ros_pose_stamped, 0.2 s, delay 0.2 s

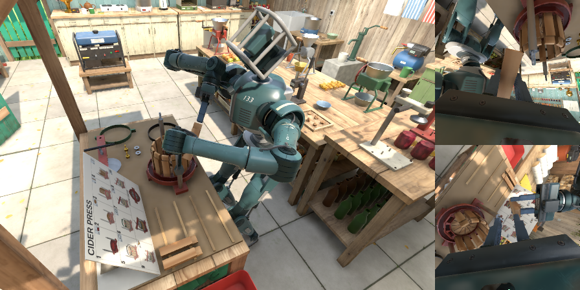R 352 95 377, 49 46 -74, 33 69 64, 27. L 415 156 313, -43 -60 -67, 74 -67 13, 29. Base. Camera 621 760 846, -36 -68 -64, -90 43 5
right_pose: {position: {x: 0.3524, y: 0.0946, z: 0.3769}, orientation: {x: 0.248, y: 0.900, z: 0.305, w: 0.189}}
right_gripper: {position: 0.0268}
left_pose: {position: {x: 0.4147, y: 0.1564, z: 0.3132}, orientation: {x: 0.846, y: 0.347, z: -0.342, w: 0.217}}
left_gripper: {position: 0.0290}
base: {forward: 0.0000, left: 0.0000, turn_left: 0.000}

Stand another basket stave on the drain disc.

right_pose: {position: {x: 0.3513, y: 0.0982, z: 0.3904}, orientation: {x: 0.302, y: 0.879, z: 0.324, w: 0.179}}
left_pose: {position: {x: 0.4147, y: 0.1566, z: 0.3121}, orientation: {x: 0.847, y: 0.348, z: -0.339, w: 0.215}}
left_gripper: {position: 0.0198}
base: {forward: -0.0001, left: 0.0000, turn_left: 0.000}
